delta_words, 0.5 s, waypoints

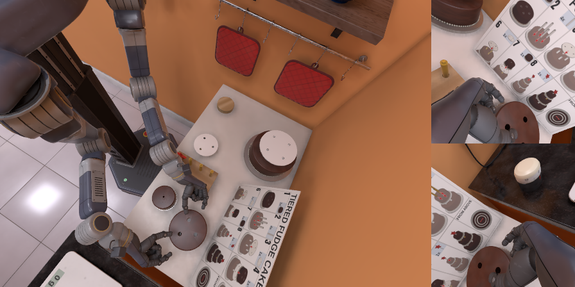R -82 740 -56, 84 48 26, 1 46 -89, 36, tips 15 11 124, 15 81 125, 6 43 74, -10 40 66, -21 39 59. L 1 741 61, 1 48 -88, -84 -47 -27, 35, tips 15 -12 125, 15 -82 125, 6 -43 74, -10 -40 66, -21 -39 59. Base. Camera 851, 9 92 39, 99 -10 0

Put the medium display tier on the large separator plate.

R right 1 away 1 tipaway 0 close 1t500501500i501499500m500500500r500500499l500500500 L left 5 down 2 near 5 tipaway 0 close 1t500500500i500500500m500500501r500500500l500500500
